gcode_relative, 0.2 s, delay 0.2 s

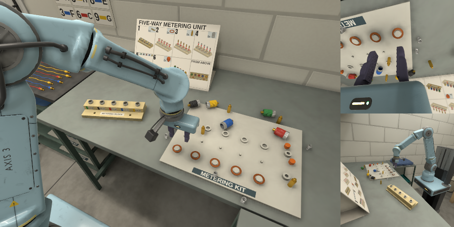R 466 -137 122, 1 -1 -100, 0 100 -1, 40. Base. Camera 118 -313 599, 63 33 -70, 42 -91 -5

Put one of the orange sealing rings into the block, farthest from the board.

G91 G1 X2.0 Y1.6 Z-19.0
